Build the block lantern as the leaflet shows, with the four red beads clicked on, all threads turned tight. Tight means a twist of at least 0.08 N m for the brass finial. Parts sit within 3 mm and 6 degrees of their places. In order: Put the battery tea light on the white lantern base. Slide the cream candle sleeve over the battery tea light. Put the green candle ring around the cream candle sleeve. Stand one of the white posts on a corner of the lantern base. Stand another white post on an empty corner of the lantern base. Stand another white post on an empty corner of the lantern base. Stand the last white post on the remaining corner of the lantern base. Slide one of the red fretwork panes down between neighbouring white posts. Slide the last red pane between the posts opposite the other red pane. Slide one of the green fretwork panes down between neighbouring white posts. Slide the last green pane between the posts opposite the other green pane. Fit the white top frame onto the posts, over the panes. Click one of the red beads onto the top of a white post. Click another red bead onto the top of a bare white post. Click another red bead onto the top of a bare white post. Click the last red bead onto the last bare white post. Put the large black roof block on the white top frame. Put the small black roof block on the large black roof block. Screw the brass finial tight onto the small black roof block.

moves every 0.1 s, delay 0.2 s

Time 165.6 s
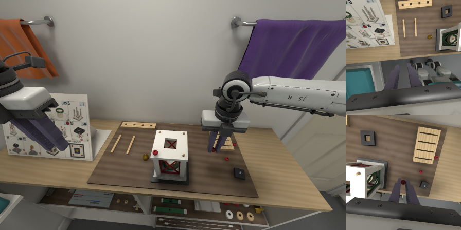C540 R535600316500600500600500492016e603530279 L418573299500600500600500497028e365531252 E504540

R455465514
R462474512
R472485509
R484500506
R494512503
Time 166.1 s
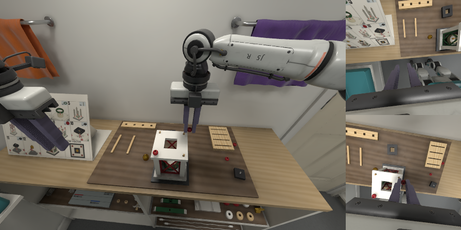C540 R513582323500600499600499492016e580519288 L418574299500600500600500497028e365531252 E504540

R499512501
hold
hold
hold
R500502500
R500504500
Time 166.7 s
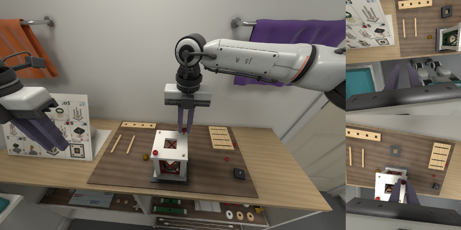C540 R510585325500600500600500492016e576521290 L418573299500600500600500497028e365531252 E504540

R500505500
R500506500
R500507500
R500508500
R500508500
